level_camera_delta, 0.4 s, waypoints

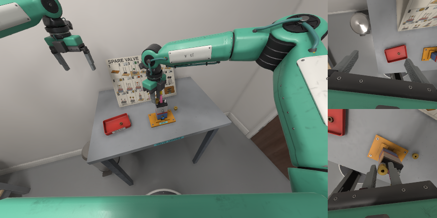R -40 366 423, 0 100 0, 61 0 79, 28. L -384 228 483, 0 100 0, 100 0 1, 110. Camera 530, 0 72 69, 100 0 0

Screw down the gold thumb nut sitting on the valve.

R498500496500422500511 L500500500500500500500
